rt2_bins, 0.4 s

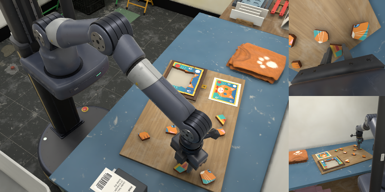R 700 7 33, 0 0 -100, 99 -14 0, 35. Base. Camera 844 -360 798, -44 49 -75, 75 67 0

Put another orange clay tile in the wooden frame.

0 122 135 147 128 128 132 183 128 128 128
